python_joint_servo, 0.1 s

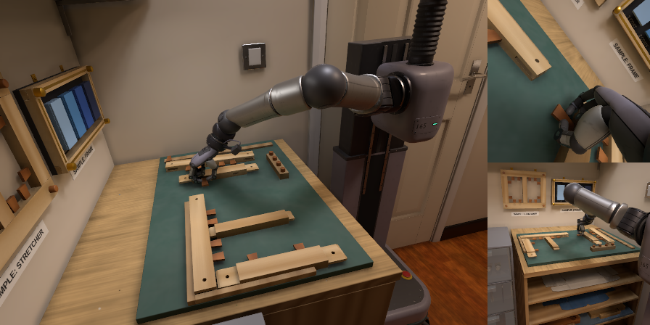R joints 120 47 -90 101 116 -51 -80, 35 -664 24, 2 -3 -100, 3 -100 3, 5, tips 14 26 90, 15 50 92, 5 36 56, -9 36 49. Torso joints 718. Base. Camera 748 -654 449, -87 14 -46, 20 98 -8
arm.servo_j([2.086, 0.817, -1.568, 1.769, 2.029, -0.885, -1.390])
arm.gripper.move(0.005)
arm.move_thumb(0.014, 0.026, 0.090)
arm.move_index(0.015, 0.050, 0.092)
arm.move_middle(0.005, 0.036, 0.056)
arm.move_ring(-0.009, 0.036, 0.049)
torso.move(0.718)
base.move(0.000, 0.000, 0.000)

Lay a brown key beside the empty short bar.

arm.servo_j([2.087, 0.824, -1.572, 1.766, 2.029, -0.889, -1.392])
arm.gripper.move(0.000)
arm.move_thumb(0.015, 0.029, 0.089)
arm.move_index(0.016, 0.047, 0.091)
arm.move_middle(0.005, 0.037, 0.056)
